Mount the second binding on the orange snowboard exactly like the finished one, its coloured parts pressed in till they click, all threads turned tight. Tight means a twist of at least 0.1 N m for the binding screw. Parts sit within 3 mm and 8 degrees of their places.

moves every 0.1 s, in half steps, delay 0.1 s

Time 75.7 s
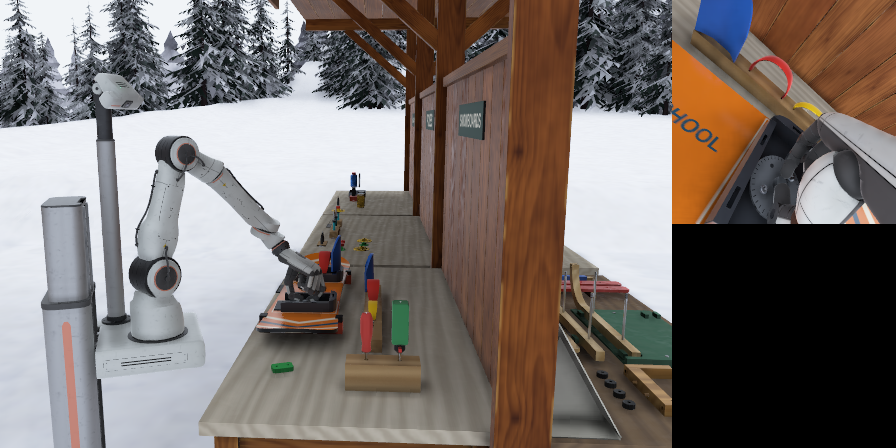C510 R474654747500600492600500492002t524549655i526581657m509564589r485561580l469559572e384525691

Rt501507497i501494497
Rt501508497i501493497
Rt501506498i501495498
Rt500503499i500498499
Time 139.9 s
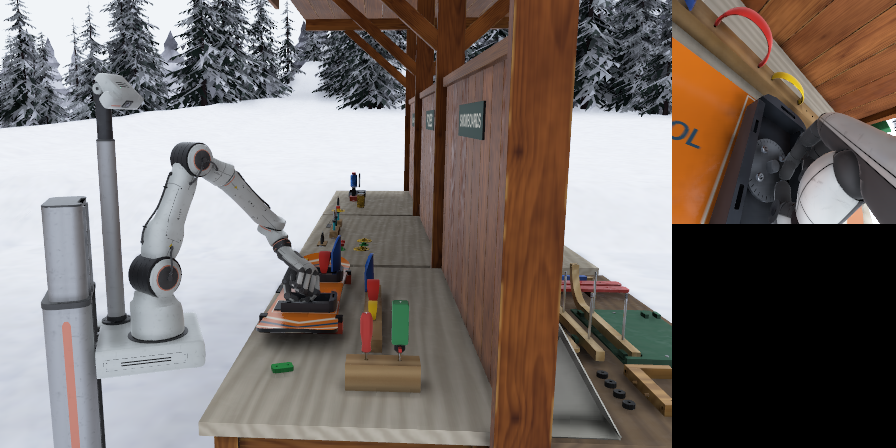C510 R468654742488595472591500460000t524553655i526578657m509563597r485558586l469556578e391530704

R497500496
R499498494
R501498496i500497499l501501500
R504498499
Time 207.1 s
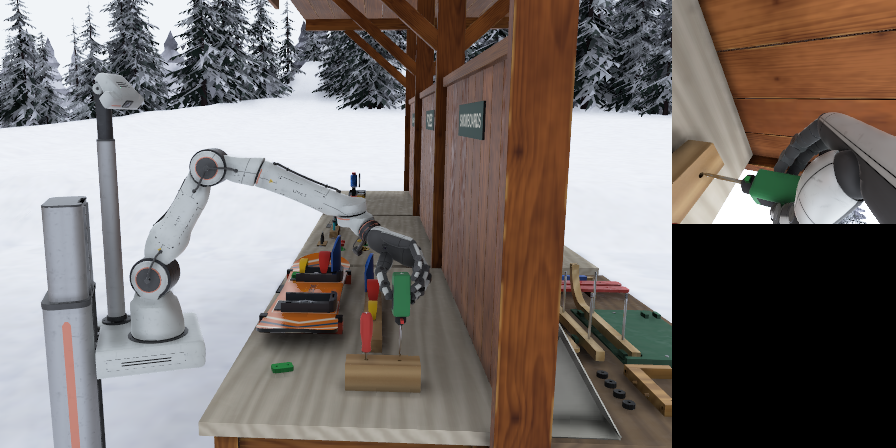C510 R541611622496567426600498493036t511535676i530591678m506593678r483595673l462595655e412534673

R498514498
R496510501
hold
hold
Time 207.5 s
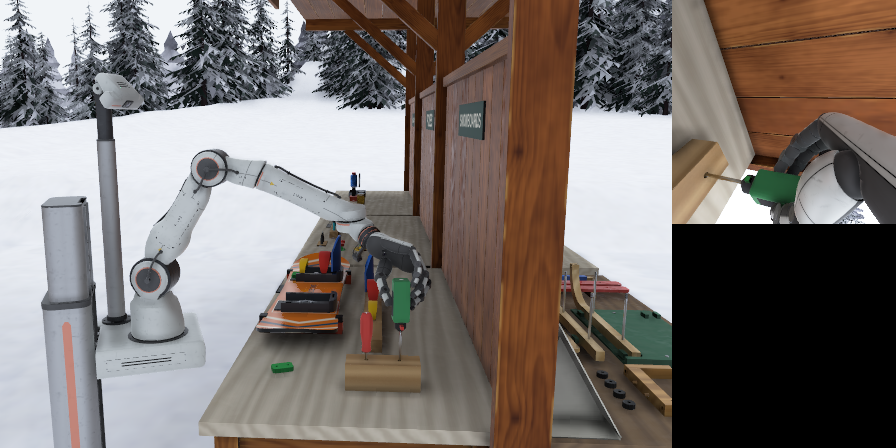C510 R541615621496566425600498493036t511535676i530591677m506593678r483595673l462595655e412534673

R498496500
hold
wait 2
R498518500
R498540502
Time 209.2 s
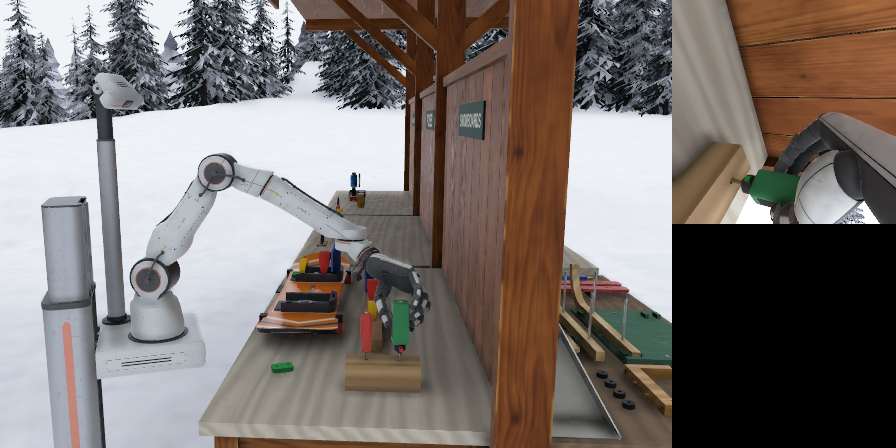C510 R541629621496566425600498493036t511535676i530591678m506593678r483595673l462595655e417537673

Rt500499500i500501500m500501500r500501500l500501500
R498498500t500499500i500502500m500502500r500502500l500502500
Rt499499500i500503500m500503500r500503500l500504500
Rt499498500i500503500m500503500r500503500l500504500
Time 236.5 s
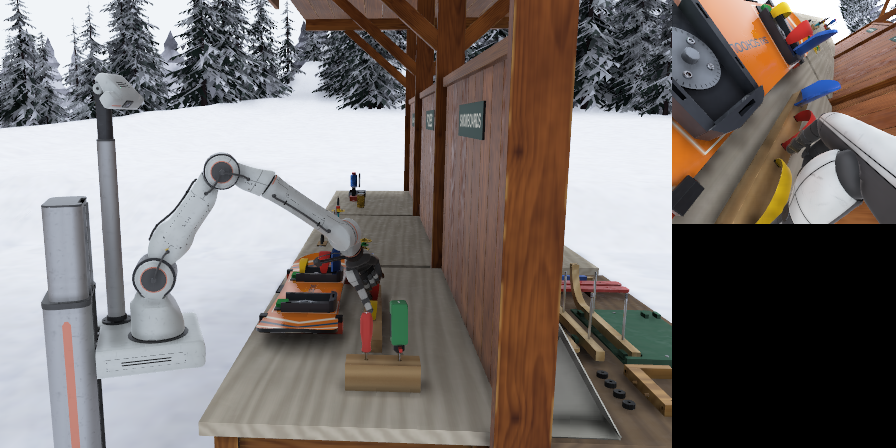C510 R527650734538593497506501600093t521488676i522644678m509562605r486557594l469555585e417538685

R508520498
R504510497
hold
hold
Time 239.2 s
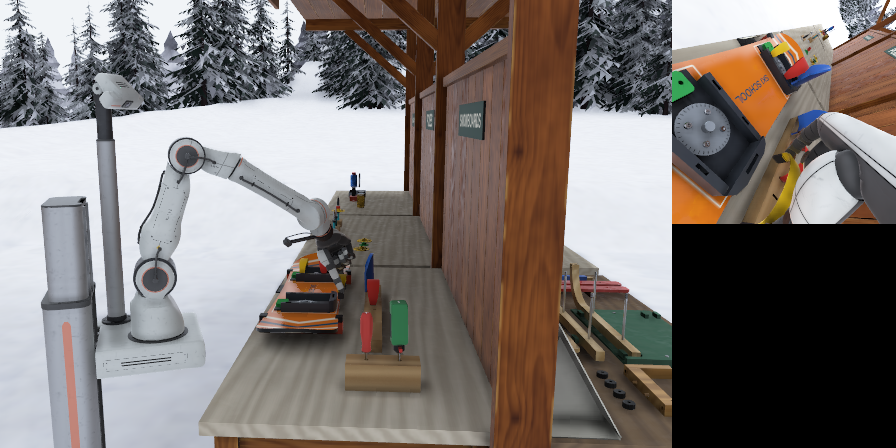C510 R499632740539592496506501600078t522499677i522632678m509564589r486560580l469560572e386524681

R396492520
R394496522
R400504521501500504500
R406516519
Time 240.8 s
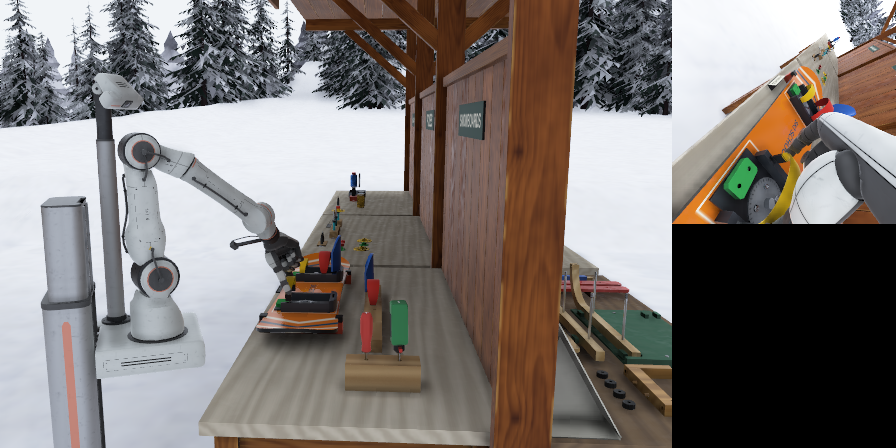C510 R460638749539592497505501600078t522499677i522632678m509564589r486560580l469560572e363523672

R500512498
R500510498
hold
hold
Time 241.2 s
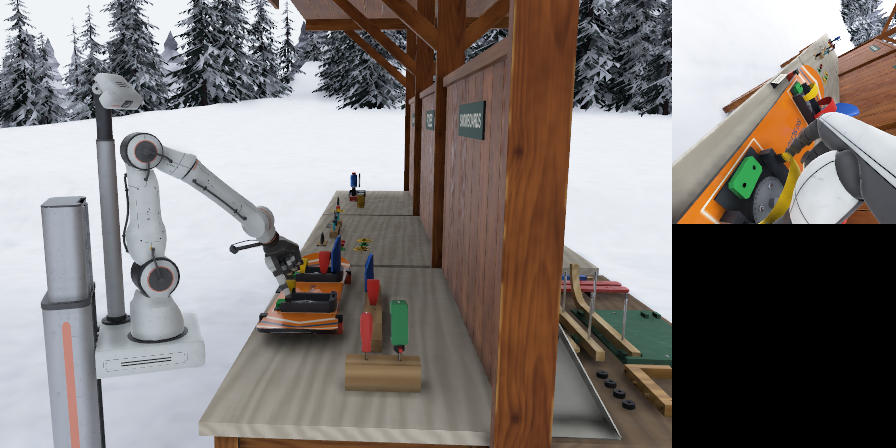C510 R460641749539592497505501600078t522499677i522632678m509564589r486560580l469560572e365523673

hold
R500512498
R500526498
R500532498
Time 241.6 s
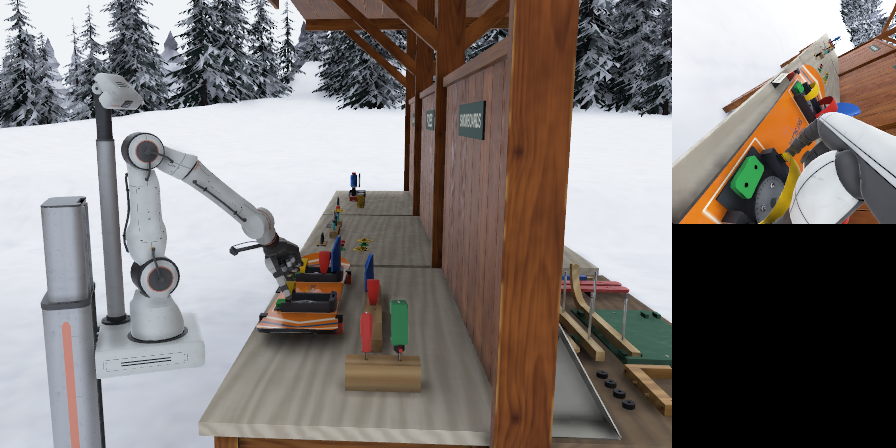C510 R460643749539592497505501600078t522499677i522632678m509564589r486560580l469560572e365523673

R498532498
R497542496500498500500
R501548496
R501548496
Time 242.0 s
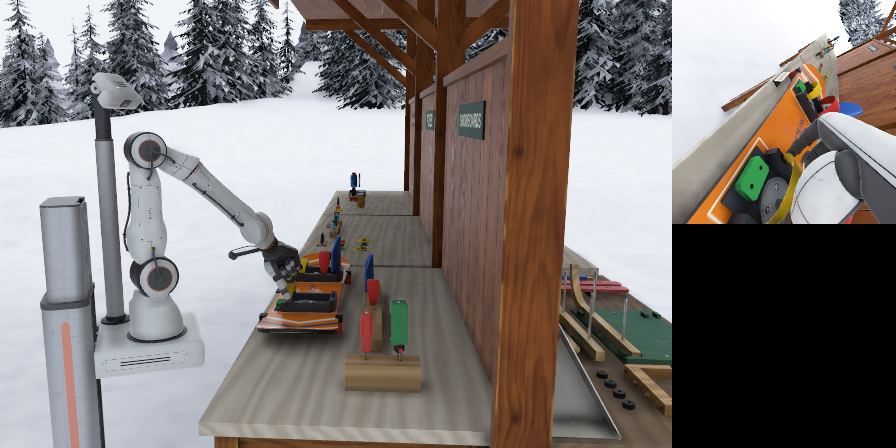C510 R460645749541591498505500600079t516497676i519631678m509564589r486560580l469560572e368522675

hold
R503540493
hold
hold
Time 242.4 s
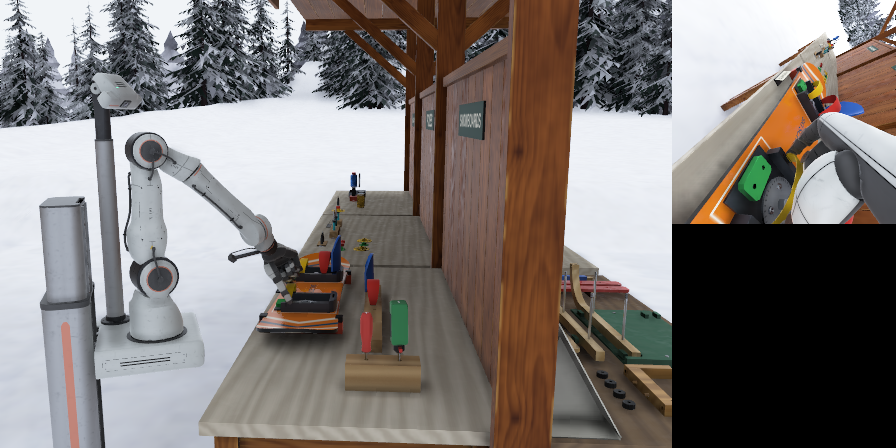C510 R460647749541591499505499600080t516496676i518631678m509564589r486560580l469560572e368522675

R501522494
R501510496
R501498496
R501490496
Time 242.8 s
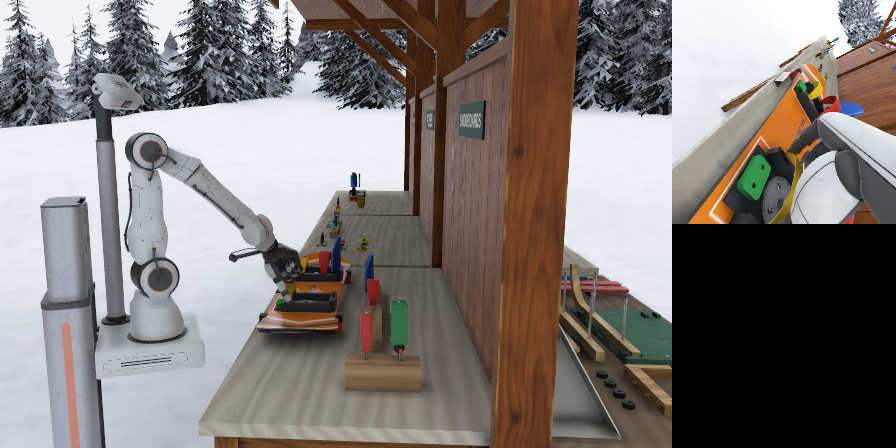C510 R461646749540591498504500600080t519497676i520632678m509564589r486560580l469560572e367523675

R499490496t504548499r499501499
hold
hold
R498496498
Rt501535501i502465500
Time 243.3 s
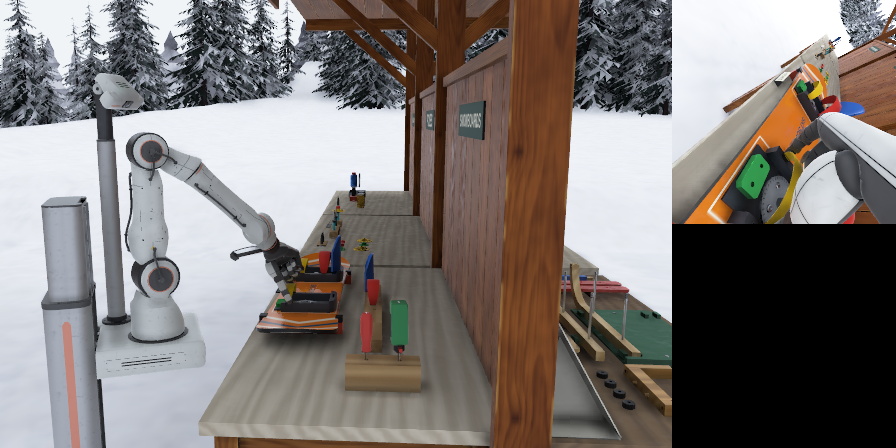C510 R461646749540592498504500600079t520497677i522633678m509564589r485561579l469560572e368523675

Rt500512501i500488501
R497498496t500499500i500501500
Rt500499500i500501500
Rt500498500i500501500
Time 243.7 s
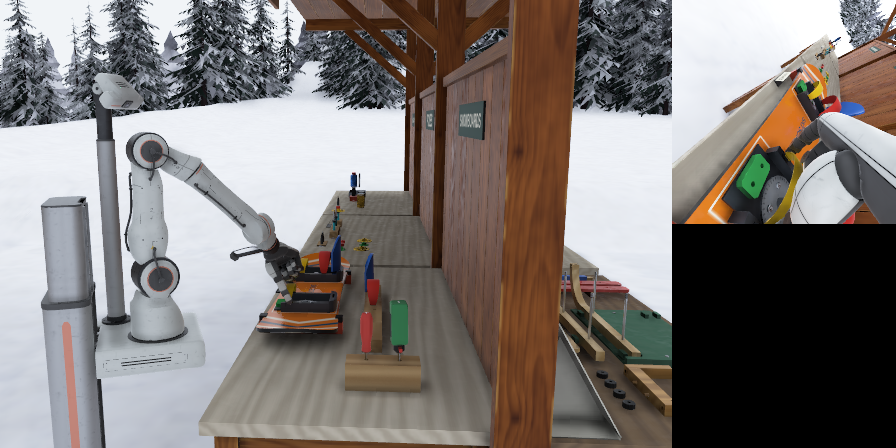C510 R461646749540592498504500600083t520496677i521636678m509564589r485561579l469560572e367522675

Rt500498500i500501500
Rt501495500i501506500m500499502r500499502l500499502
Rt501494500i501507500m500499508
Rt501496500i500506500m500497511r500497509l501497507
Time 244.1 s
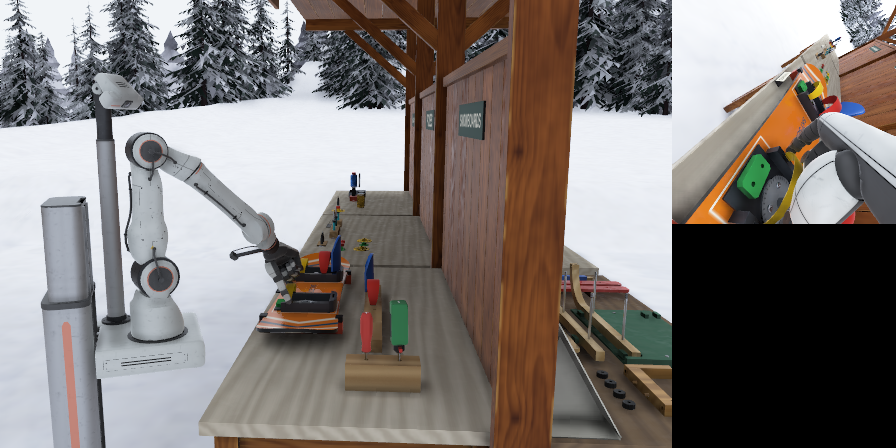C510 R460646748540592498504501600089t520492677i522640678m509563590r485560580l468559573e367522675

R500498500t501499500i500502500m499498511r500498506l502496506
Rm499500508l501498507
Ri500499500r500500503l500500504
Rm500501503l500501504
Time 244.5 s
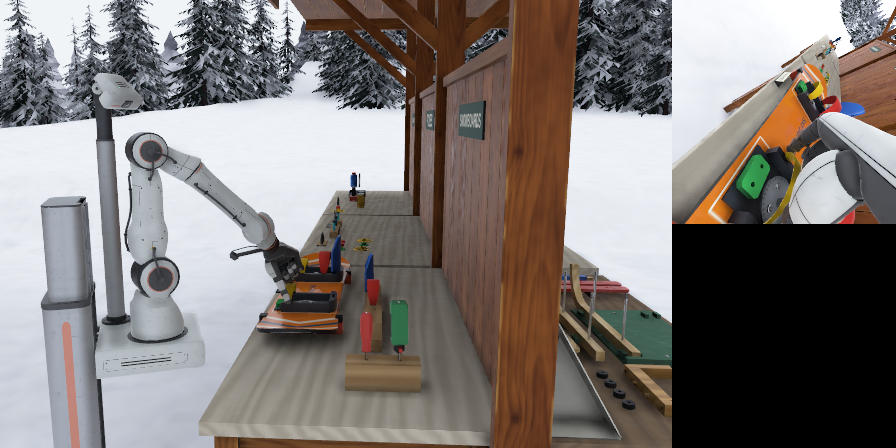C510 R460645749540592498504501600092t521489677i522644678m509562603r486558587l469556580e367523675

Rr500500503
Rr500500503l501500502
R498496498t500499500i500501500r500500503
R491480498r500500503l501499501
R488460500
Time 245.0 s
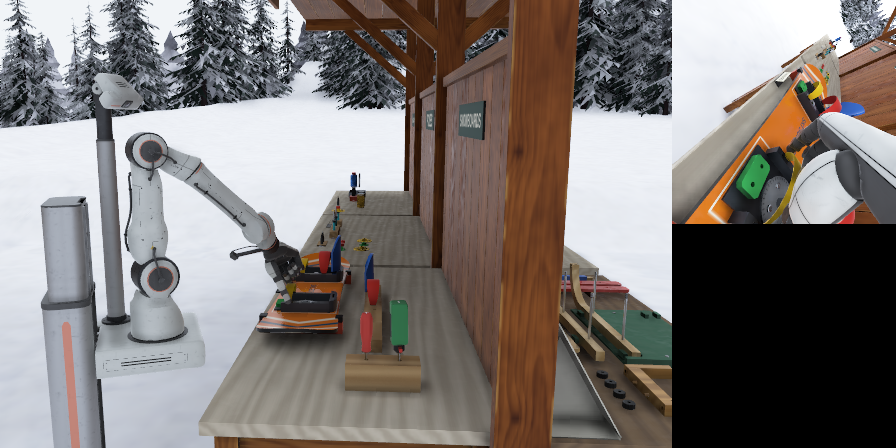C510 R460645749540592498504501600093t521489677i522644678m509562605r486557592l469556584e367523674

R506442509
R534436517
R563444526
R580460530498502502500
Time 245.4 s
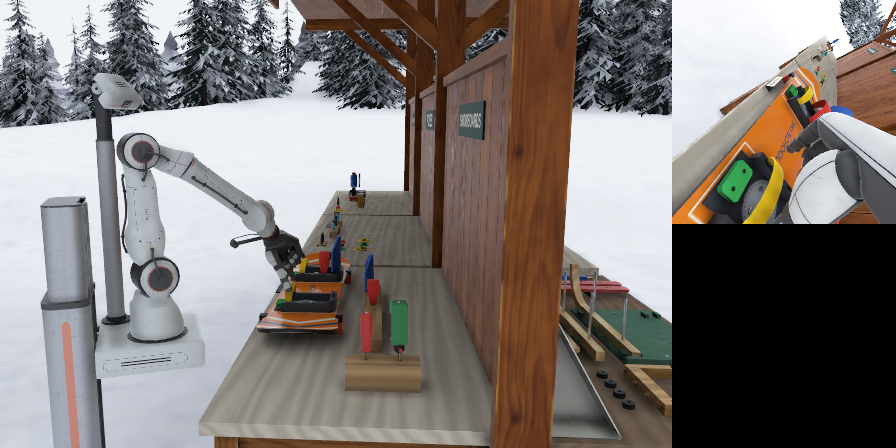C510 R464632751540592498504501600093t521488676i522644678m509562605r486557593l470555585e365523673

R590470532
R591476534
R591482534502500500500
R591488536
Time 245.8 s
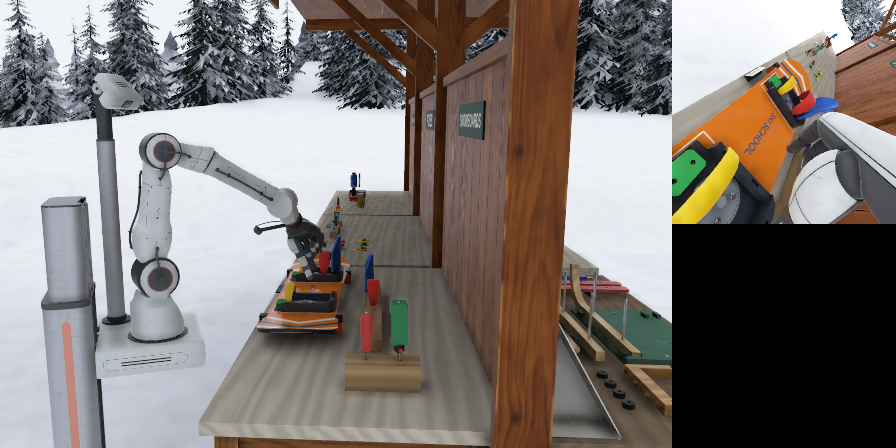C510 R481627758538592496505502600093t521488676i522644678m509562605r486557593l470555585e377523680

R591494534
R591498534502502498500
R591502536
R589508537502500498500
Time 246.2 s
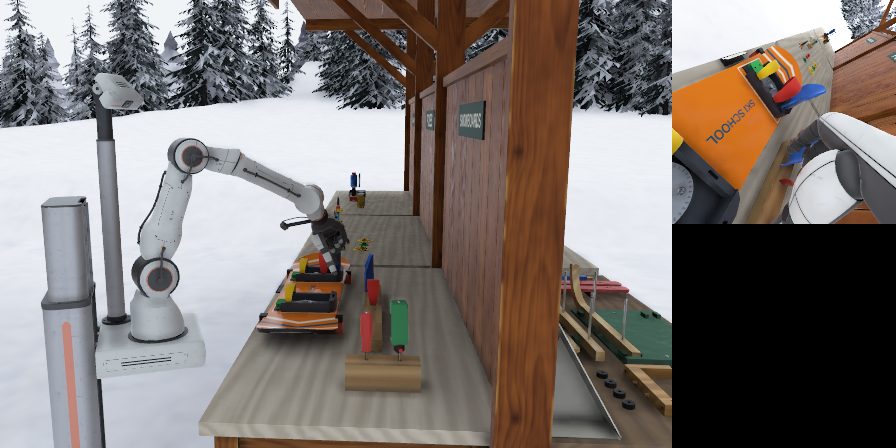C510 R504626767537593496506502600093t521488676i522644678m509562605r486557593l470555585e399530691

R582518532
R576524529502500498500
R556526523
R533524514
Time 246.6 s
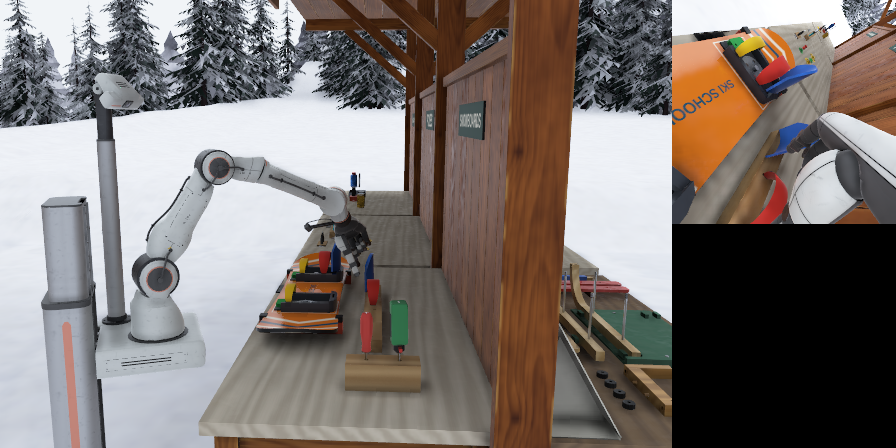C510 R521630774536593495506503600093t521488676i522644678m509562605r486557593l470555585e414538699

R515512505
R504502499
hold
R498498498
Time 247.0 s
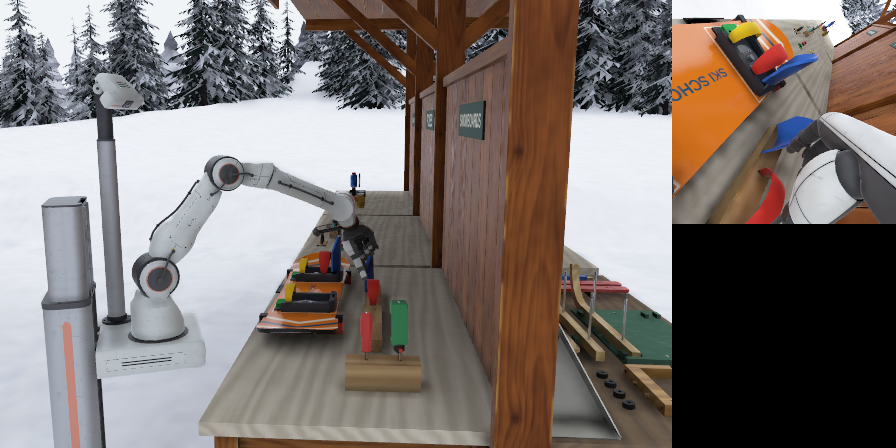C510 R525633775537593496506502600093t521488676i522644678m509562605r486557593l470555585e416540699

hold
hold
R507516496500500500500
R515534495498500500500
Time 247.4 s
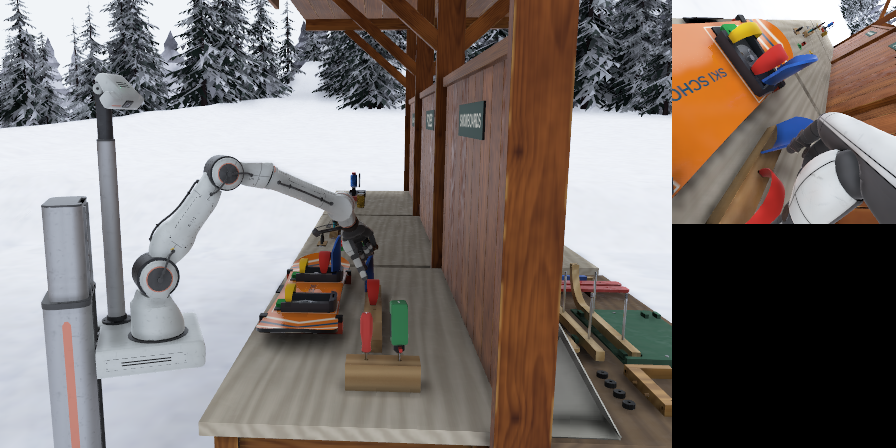C510 R525634775538593496506502600093t521488676i522644678m509562605r486557593l470555585e416540700

R521548494
R521548494
R517544494
R516540497
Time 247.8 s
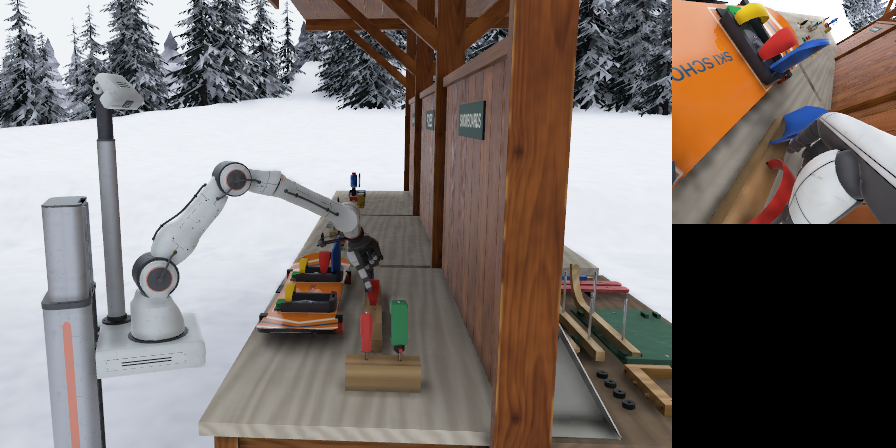C510 R530645774537593495506503600093t521488676i522644678m509562605r486557593l470555585e422545701

R512532498
R507522496
R504508497
hold
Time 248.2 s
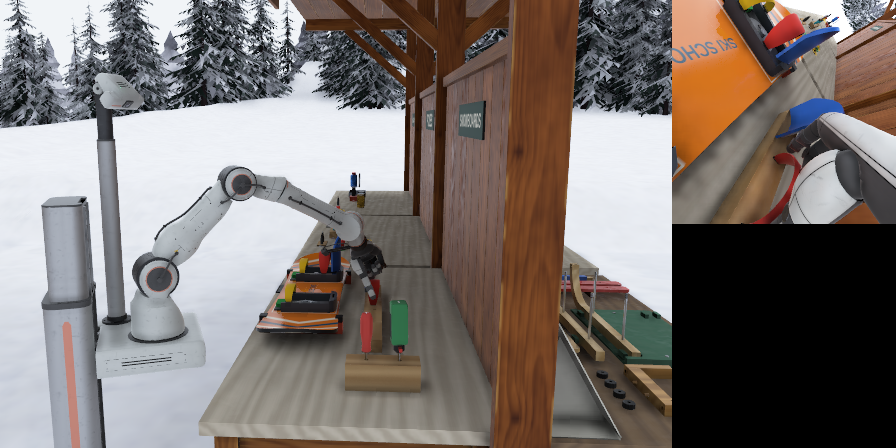C510 R532650774537593495506503600093t521488676i522644678m509562604r486557593l470555585e425548702

hold
Rm500500502
Rt500503500i500496500
Rt500508500i500490500
Rt500512500i500487500
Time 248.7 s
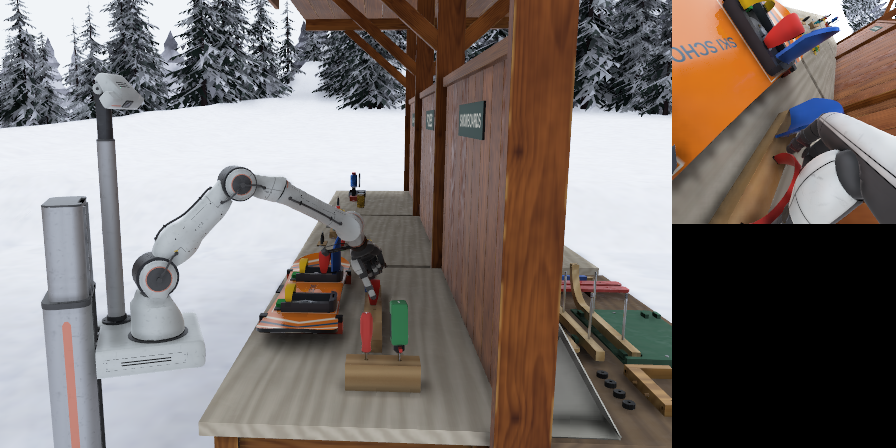C510 R532650774538593495506503600087t521492677i522639678m509562604r486557593l470555585e425548702

Rt500511500i500488500m500500501
Rt500511500i500487500
Rt500506501i500493501
Rt501524501i501477501m500500498r500500497l500501497
Rt502541499i503461498m500500496r500500496l501500496
R499500496t502547497i503455496r500500496l501501496
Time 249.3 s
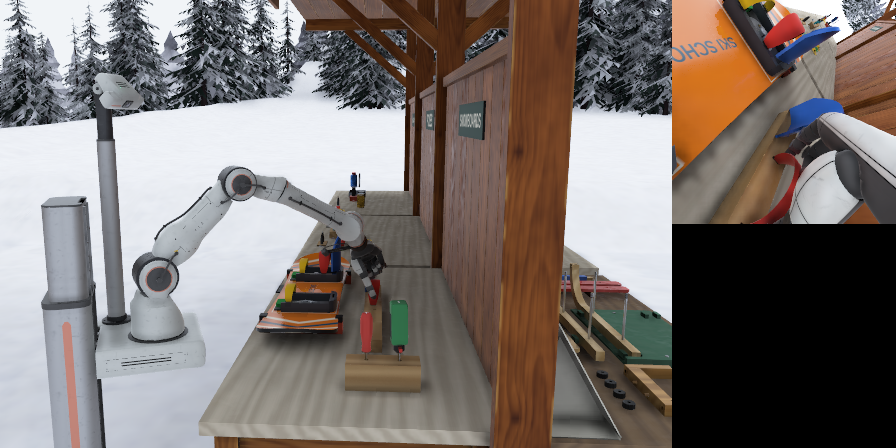C510 R532650774538593495506503600073t521501677i521629678m509562604r486557593l470556584e425548702

R499484496t502547496i503454495m500500495r500500496l501501496
R496464493m500500496r500501496
R491454475m500500496r500501496l501501497
R480460453i504453495m500500496r500501496l500501497
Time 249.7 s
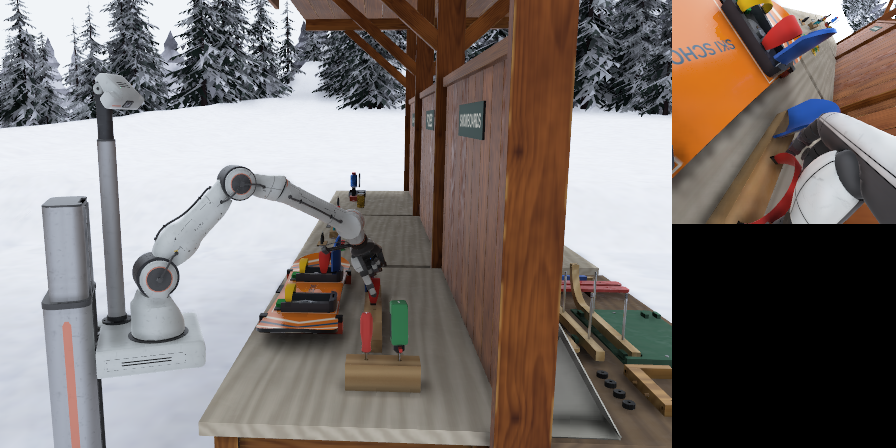C510 R532647774537593495506503600071t521503677i521629678m509562598r486558587l470557579e424547702

R466470425t502543496m500500496r500501496l500501497
R452468414m500500496r500501496l500501497
R437466413m500500496r500501497l500501497
R428462421
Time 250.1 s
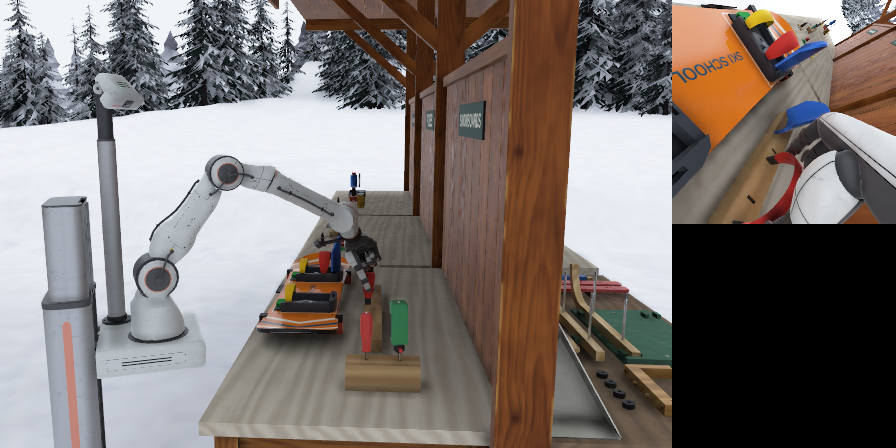C510 R526639760538592496506502600070t521504677i521629678m509562593r486559582l469558575e415538694

R421462433m500502498r499502498l500501498
R412462441
R403468457501500504500
R396474472
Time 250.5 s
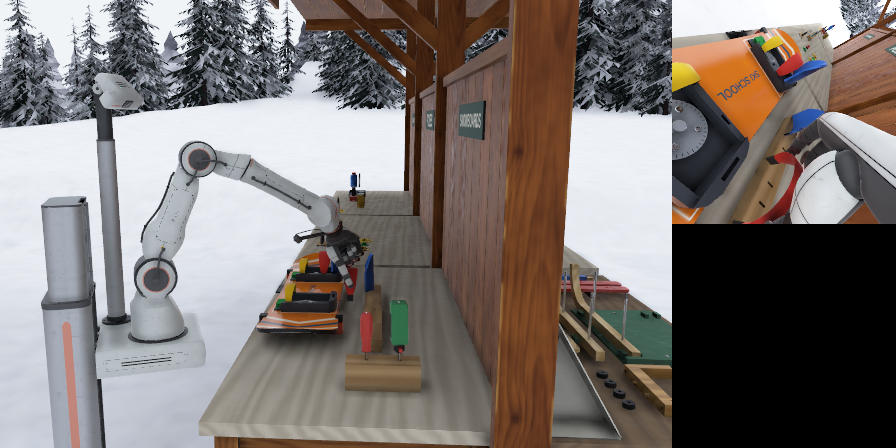C510 R509631745539592496506501600071t521504677i521629678m509564590r486560580l469560572e397528685

R395490495
R404504518
R428516527
R456516525
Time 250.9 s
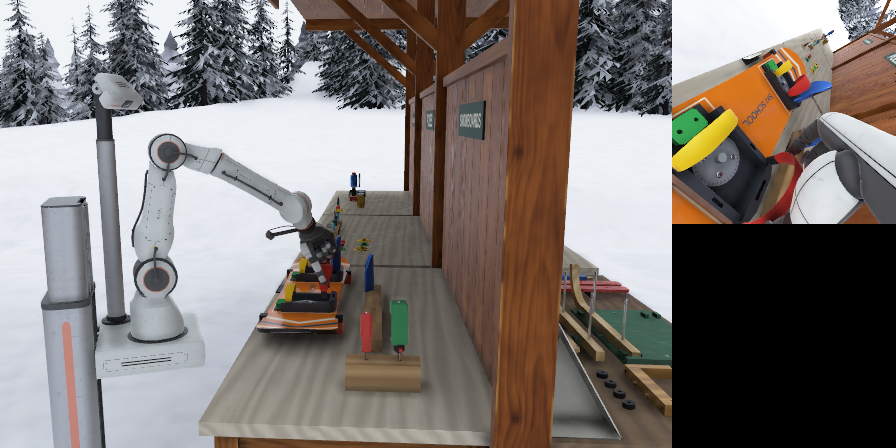C510 R485629745538592497506501600071t521504677i521629678m509564590r485561580l469560572e377523679

R479510515
hold
hold
hold
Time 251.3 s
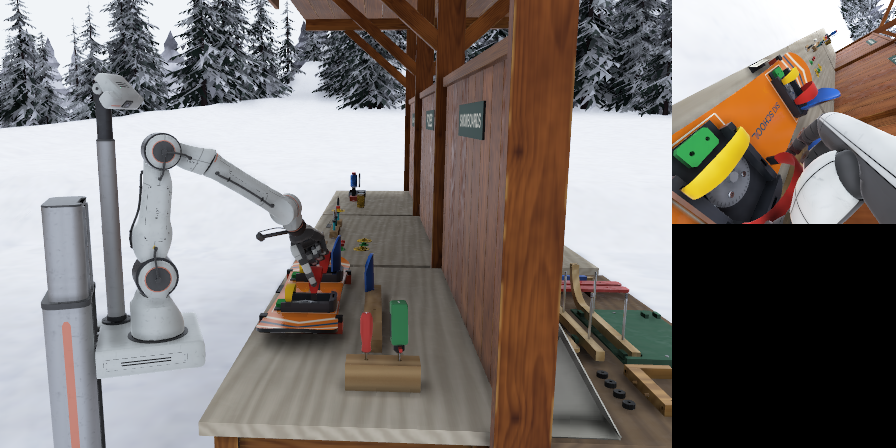C510 R481631748537593496506502600071t521504677i521629678m509564590r485561580l469560572e376523679

R498506498498498498500
R497512496497496496500
R497514496498498498500
R498512498
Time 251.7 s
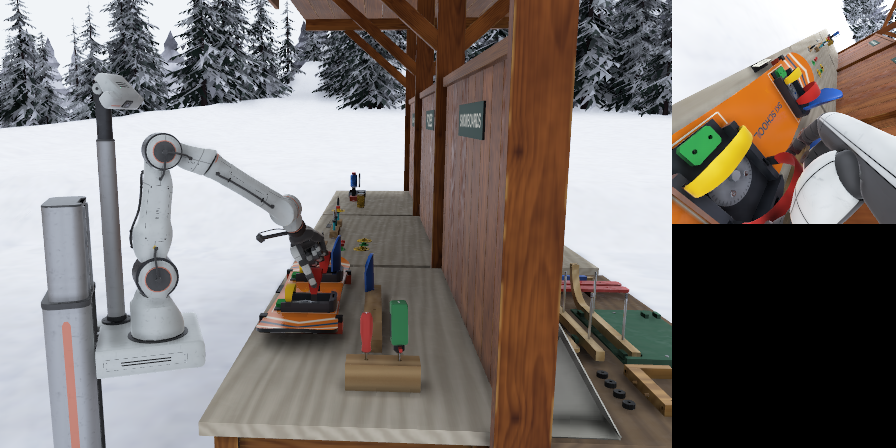C510 R481633747539592496504503600071t521504677i521629678m509564590r485561580l469560572e377523679

R498512500
R500510498t501544496i504452495m500500499
hold
R498500498
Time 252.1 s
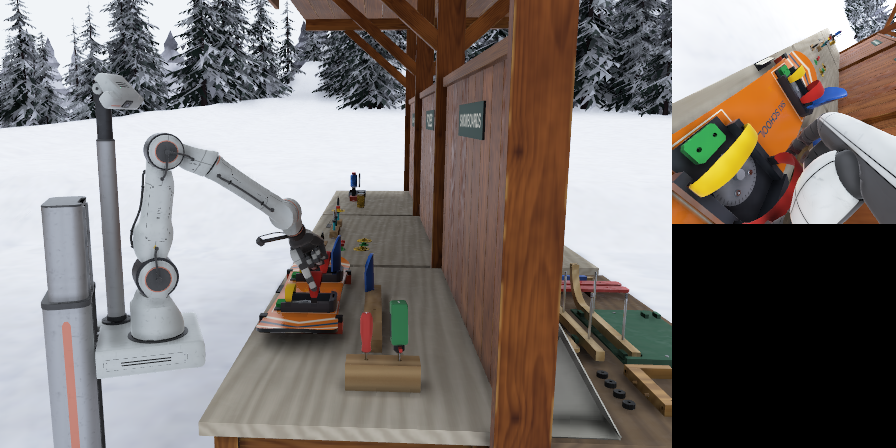C510 R481636747538592495505503600071t521504677i521629678m509564589r485561580l469560572e378523680

hold
hold
R500512498
R500524498
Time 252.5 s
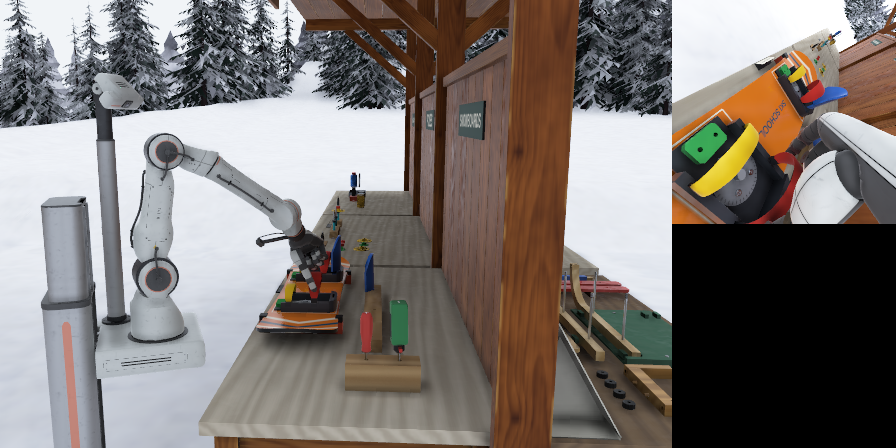C510 R481636747538592495505503600071t521504677i522629678m509564589r485561580l469560572e378523680

R498532498
R498530498
R500542498t504546496i504453495
R500550498
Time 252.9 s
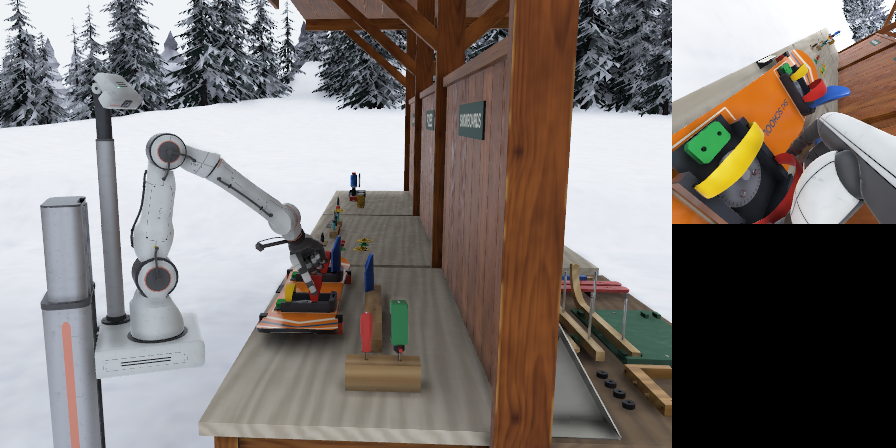C510 R481639748539592496505502600072t519502677i520628678m509564589r485561580l469560572e380523680

R501548496
hold
hold
R503532493
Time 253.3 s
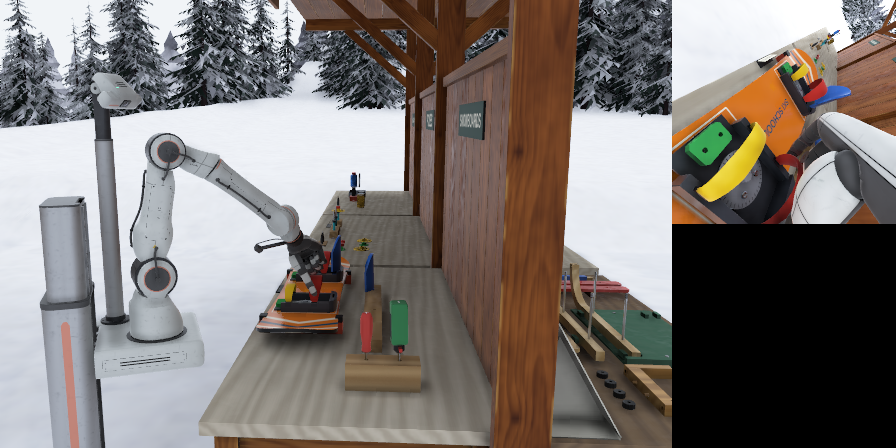C510 R481640748540591496506502600073t516501676i518627677m509564589r485561580l469560572e380523681

R503516493
R503502495
R503492495
R501492496
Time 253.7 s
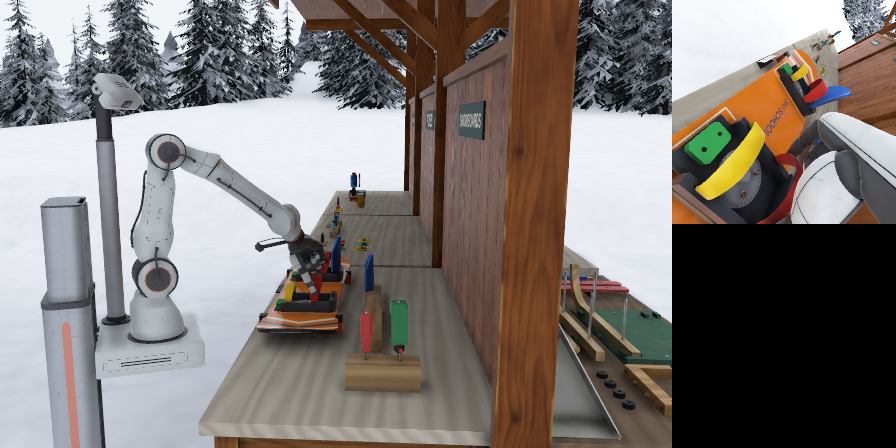C510 R481639748539592496505502600073t519502676i520627678m509564589r485561580l469560572e379523680

Rt502547496
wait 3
R499498496t501535499i503465498
Rt500512501i501488501
Rt500499500i500501500
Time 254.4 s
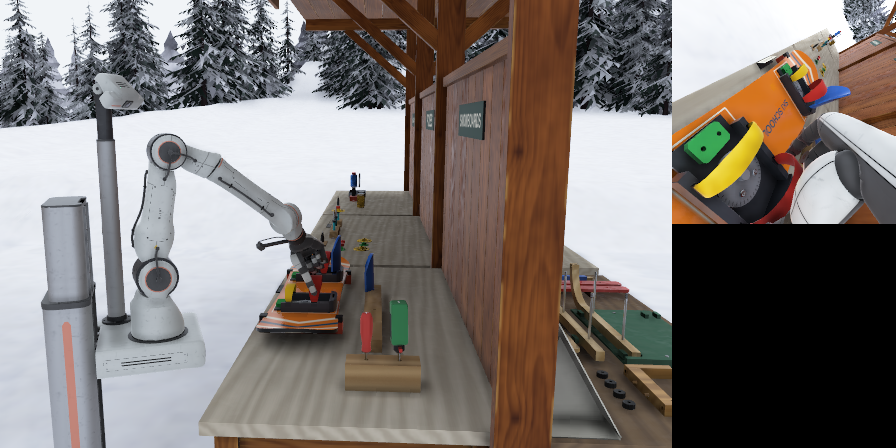C510 R481639748538592496505502600073t521502677i521629678m509564589r485561580l469560572e379523680

Rt500499500i500501500
R498498498t500498500i500501500
Rt500498500i500501500
Rt500495500i500505500m500499503r500499502l500499502
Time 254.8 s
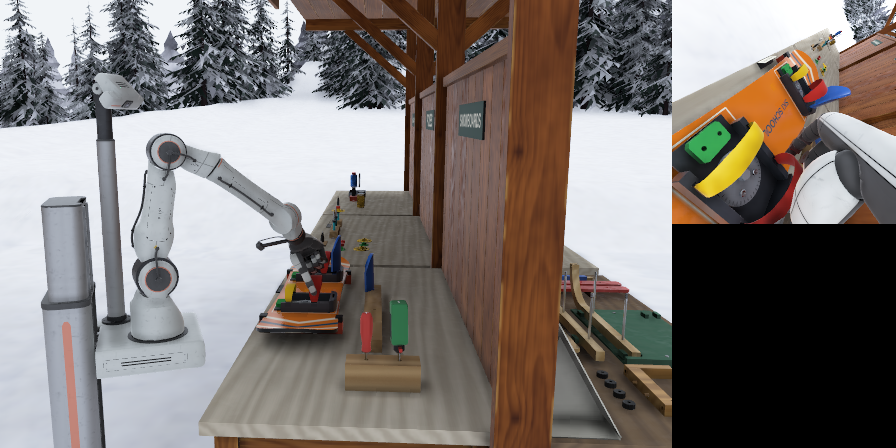C510 R481639747538592495505503600077t521500677i521632678m509564589r485561580l469560572e379523680

Rt500490500i500512500m500499508r500498506l500500504
Rt501490500i501511500m500499508r500498505l500498505
Rt501494500m500500509r500498509l501497507
Rm500500508l501498505
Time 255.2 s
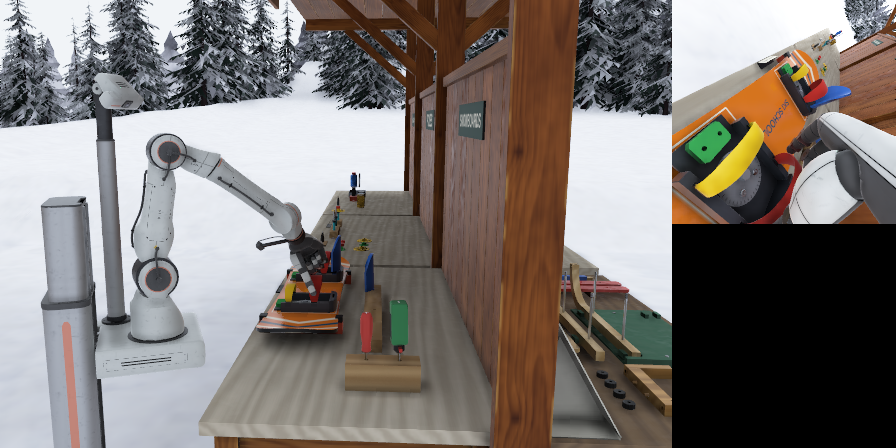C510 R481639747538592495505503600093t521489676i521644678m509563596r486558585l468558577e379523680

Rt500501500m500499507r500499506l501500504
Rm500499505r500500503l501500502
Rr500500503l501500502
hold
